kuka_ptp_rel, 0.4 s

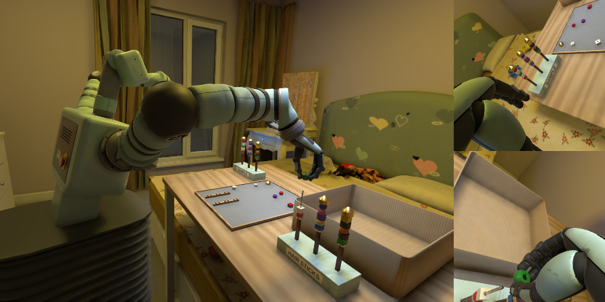R joints 83 130 -65 112 109 -80 78, 422 -557 1010, -1 0 -100, 72 -69 -1, 12, tips 13 27 105, 18 52 106, 3 50 105. L joints -15 135 46 95 154 -63 6, 530 240 1078, 0 0 -100, -77 64 0, 81, tips 13 10 103, 18 -89 104, 3 -90 105. Torso joints 138. Base. Camera -140 -858 1209, 66 71 -23, 74 -67 5

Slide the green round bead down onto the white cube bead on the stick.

R: PTP_REL {A1 -0.41, A2 0.70, A3 -1.63, A4 1.47, A5 -2.09, A6 2.84, A7 0.34}
R: GRIP(0.1)
